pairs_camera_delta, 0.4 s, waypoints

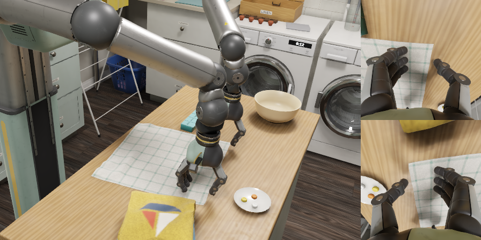R 52 176 1049, -10 85 51, -94 -25 23, 54, tips 0 -36 145, 23 35 146, 0 35 147, -23 35 147. L 137 60 1268, -11 85 51, 94 25 -23, 53, tips 0 36 145, 23 -35 146, 0 -35 147, -23 -35 147. Base. Camera 708, 6 -86 -50

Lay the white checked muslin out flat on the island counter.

R: position x=-2 y=+15 z=+9 rotation rx=+0.0 ry=+0.1 rz=-0.1 grip=+1 thumb thumb_x=+0 thumb_y=+0 thumb_z=+0 index index_x=+0 index_y=+0 index_z=+0 middle middle_x=+0 middle_y=+0 middle_z=+0 ring ring_x=+0 ring_y=+0 ring_z=+0 | L: position x=-1 y=+14 z=+9 rotation rx=+0.0 ry=+0.0 rz=+0.0 grip=+1 thumb thumb_x=+0 thumb_y=+1 thumb_z=+0 index index_x=+0 index_y=+0 index_z=+0 middle middle_x=+0 middle_y=+0 middle_z=+0 ring ring_x=+0 ring_y=+0 ring_z=+0 | base forward=+0 left=+0 turn_left=+0.0
